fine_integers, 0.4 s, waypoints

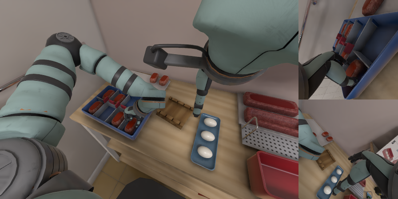R 343 23 302, 0 0 -100, 100 0 0, 81, tips 13 -10 103, 18 89 104, 3 90 105. L 336 250 38, -28 2 -96, -6 -100 0, 25, tips 12 -14 104, 13 -64 105, 5 -38 54. Base. Head 26 41. Camera 138 38 490, 58 33 -74, 43 -90 -6
34261,2270,30159,22195,22230,-74,8060,1259,-1033,10330,1784,8897,10428,338,8961,10529,33639,24983,3826,-30975,957,4384,2457,1243,-1380,10417,1259,-6412,10532,525,-3781,5405,0,0,0,4520,7151

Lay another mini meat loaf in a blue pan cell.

34212,2226,30181,22193,22226,-68,8060,1258,-1031,10331,1784,8896,10429,337,8961,10529,35326,25604,9238,-31219,-3031,3897,3820,1243,-480,10417,1259,-7412,10532,524,-3742,6040,-5,3,1,4521,7146
